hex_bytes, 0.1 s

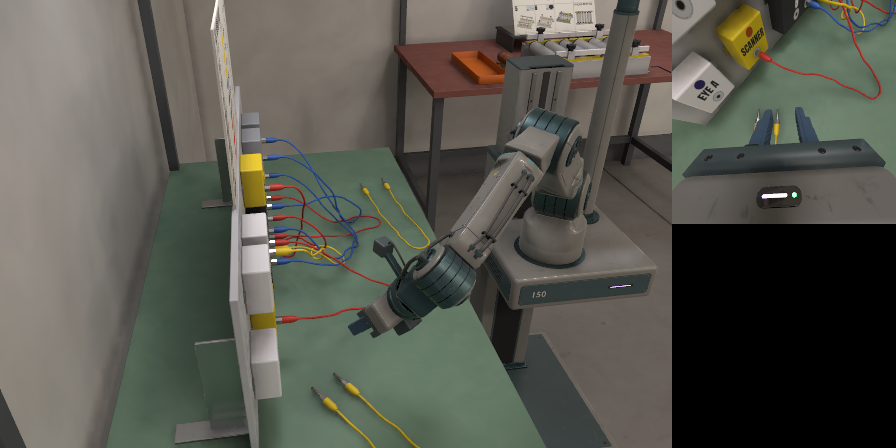R 32 670 779, -49 74 45, 68 0 73, 32. Base. Camera 821, -1 52 85, 100 2 0

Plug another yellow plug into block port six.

7097A689B7CE81A83AB60800800800
